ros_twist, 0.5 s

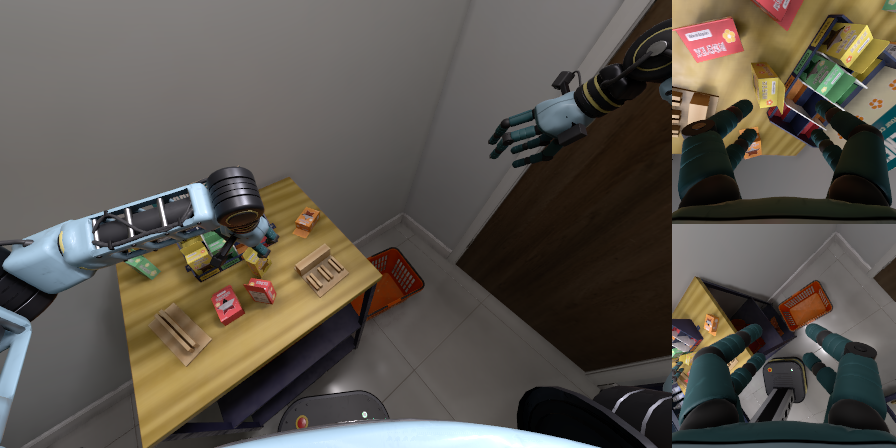R 531 -418 290, 39 25 -88, -14 -93 -33, 44, tips 19 -30 131, 19 30 132, -19 30 131, -19 -30 131. L 470 157 137, 35 22 -91, 40 84 36, 65, tips 19 40 131, 19 -40 131, -19 -40 131, -19 40 131. Base. Camera 130 -9 575, 64 -7 -77, -10 -99 0

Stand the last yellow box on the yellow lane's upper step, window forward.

right_twist: {linear: {x: 0.000, y: 0.000, z: 0.000}, angular: {x: 0.00, y: 0.00, z: 0.00}}
right_gripper: {position: 0.045}
right_thumb: {thumb_x: 0.000, thumb_y: 0.000, thumb_z: 0.000}
right_index: {index_x: 0.000, index_y: 0.000, index_z: 0.000}
right_middle: {middle_x: 0.000, middle_y: 0.000, middle_z: 0.000}
right_ring: {ring_x: 0.000, ring_y: 0.000, ring_z: 0.000}
left_twist: {linear: {x: -0.001, y: -0.002, z: -0.093}, angular: {x: 0.00, y: 0.00, z: 0.00}}
left_gripper: {position: 0.047}
left_thumb: {thumb_x: 0.000, thumb_y: -0.020, thumb_z: 0.000}
left_index: {index_x: 0.000, index_y: 0.018, index_z: 0.000}
left_middle: {middle_x: 0.000, middle_y: 0.019, middle_z: 0.000}
left_ring: {ring_x: 0.000, ring_y: -0.019, ring_z: 0.000}
cmd_vel: {linear: {x: 0.000, y: 0.000}, angular: {z: 0.000}}
